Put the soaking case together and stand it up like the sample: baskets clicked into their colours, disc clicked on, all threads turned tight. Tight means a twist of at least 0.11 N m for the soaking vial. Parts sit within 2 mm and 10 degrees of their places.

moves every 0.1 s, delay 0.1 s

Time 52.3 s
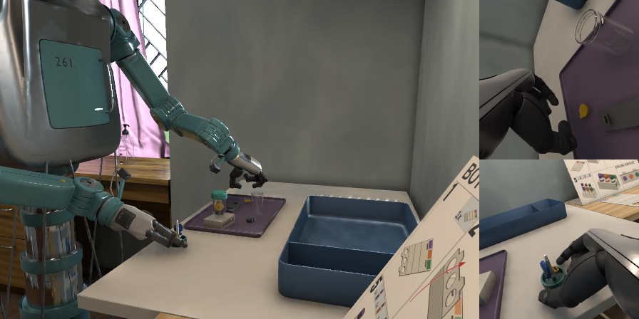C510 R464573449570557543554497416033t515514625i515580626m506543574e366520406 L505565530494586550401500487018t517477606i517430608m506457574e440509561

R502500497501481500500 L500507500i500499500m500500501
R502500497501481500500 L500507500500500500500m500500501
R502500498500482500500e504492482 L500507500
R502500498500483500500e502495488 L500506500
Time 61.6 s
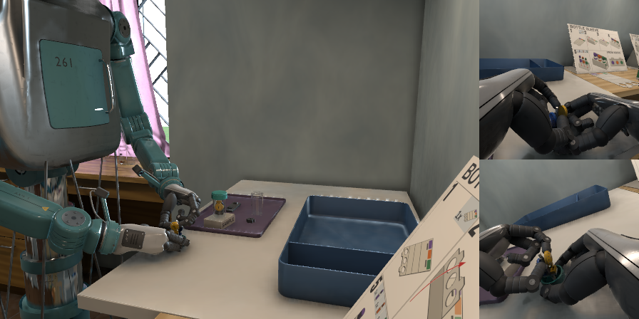C510 R464574448545541579587498451021t517520625i515569625m507544568e359522418 L464568447489562422411528535006t517469606i518439608m506457565e415521552

L500500500500502501500
L500502500499504502500
L501502501
L501502501
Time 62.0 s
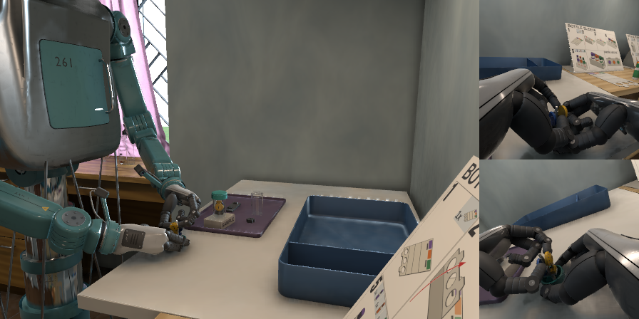C510 R464574448545541579587498451021t517520625i515569625m507544568e359522418 L464568447485561422411526538006t518469606i518439608m506457565e420519553

L499501500500501500500
L499501500
L500501500
L499501499
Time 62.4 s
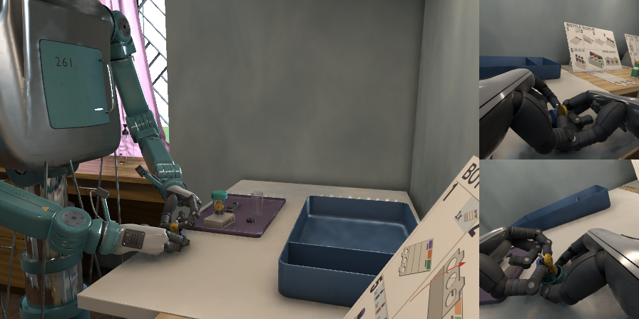C510 R464574448545541579587498451021t516521625i515569625m507544568e359522418 L464569447484561422412526539006t517469606i518439608m506457565e421519553

hold
L499501500500500502500
L499501501500500504500
L500501501500500506500
